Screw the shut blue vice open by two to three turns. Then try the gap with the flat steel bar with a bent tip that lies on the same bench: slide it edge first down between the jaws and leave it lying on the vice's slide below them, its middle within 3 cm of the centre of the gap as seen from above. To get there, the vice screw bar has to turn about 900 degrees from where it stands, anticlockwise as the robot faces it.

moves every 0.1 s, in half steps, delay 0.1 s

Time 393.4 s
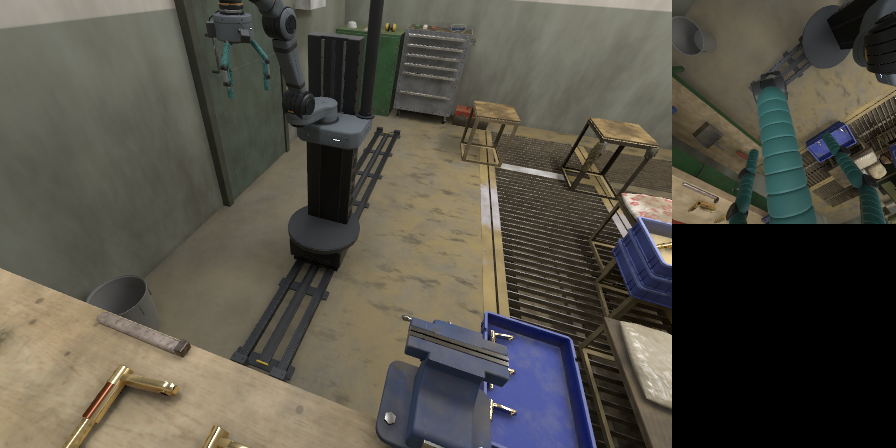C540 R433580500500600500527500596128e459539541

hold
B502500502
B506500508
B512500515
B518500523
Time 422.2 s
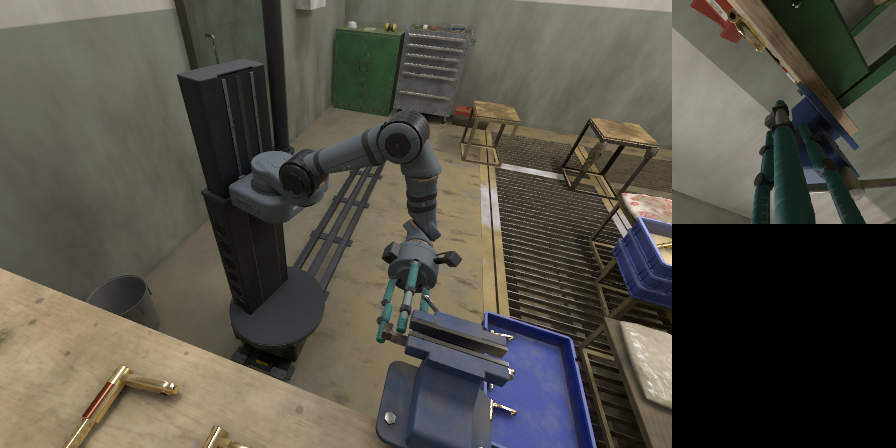C540 R535624321466500406500600500049e541569401

R501502519
R504502539
R505500560
R506498579500500500514
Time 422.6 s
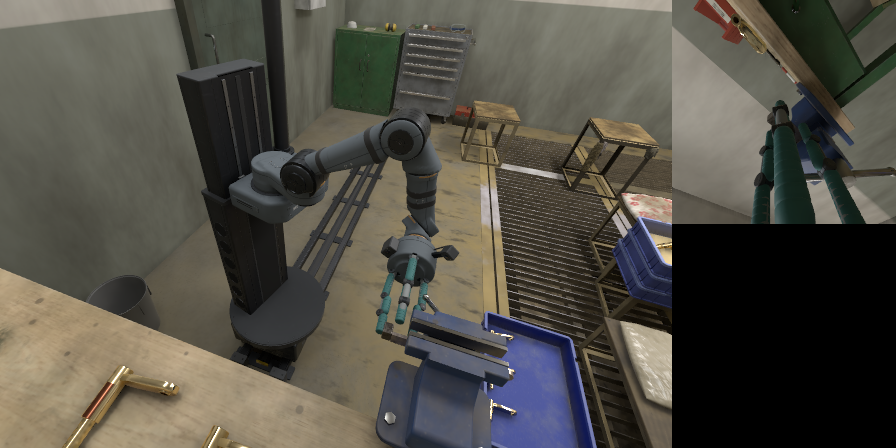C540 R535624327467500406500600500049e542568404

R504494592
R501488594500502500526
R495484585
R494486558
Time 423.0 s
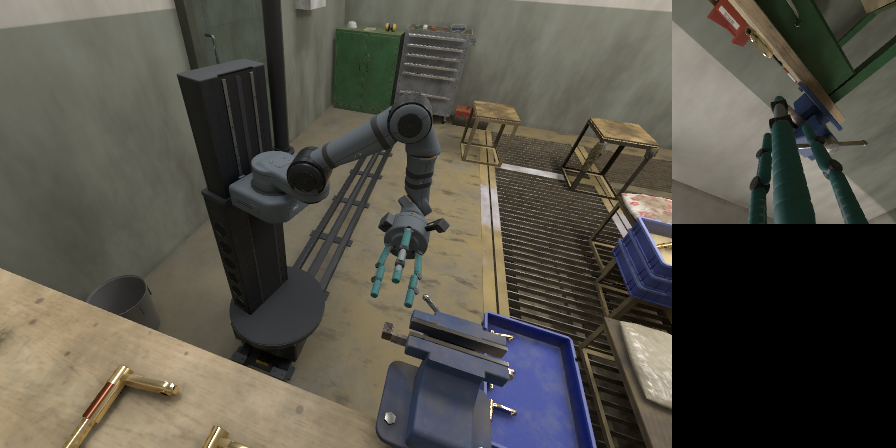C540 R536622349467500405500600500071e547564422

R496494525500502500500
hold
hold
hold
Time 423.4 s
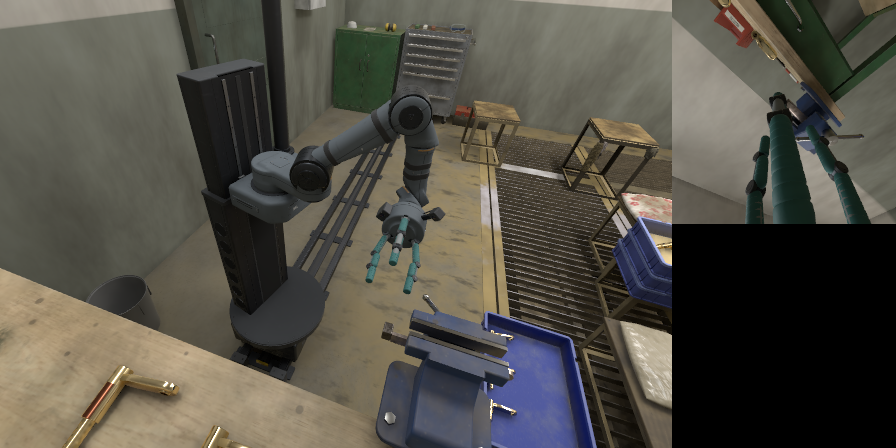C540 R535621352467500406500600500075e547563424

hold
hold
hold
hold
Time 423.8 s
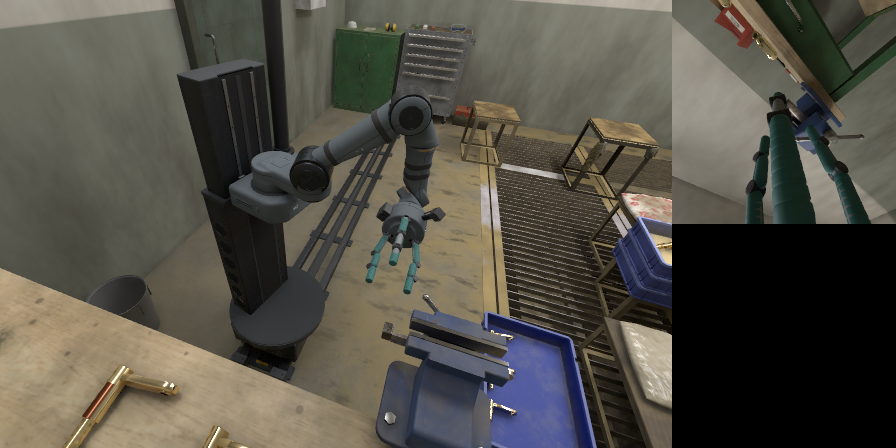C540 R535621352466500406500600500075e547563424

hold
hold
hold
hold
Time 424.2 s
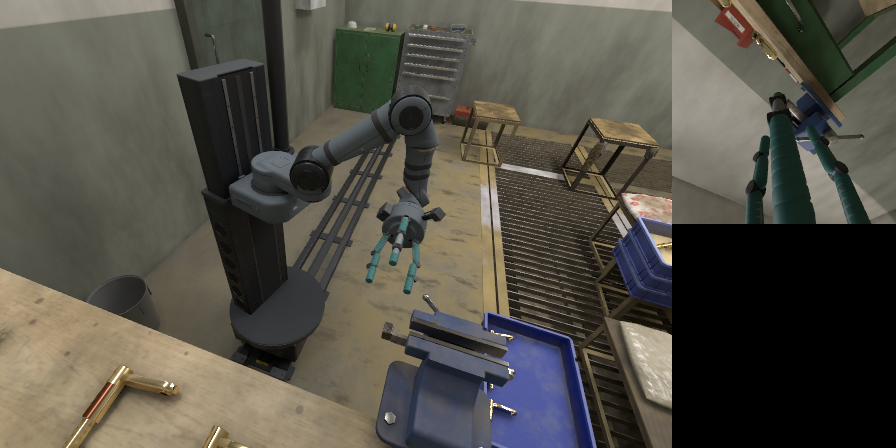C540 R535621352466500406500600500075e547563424

done
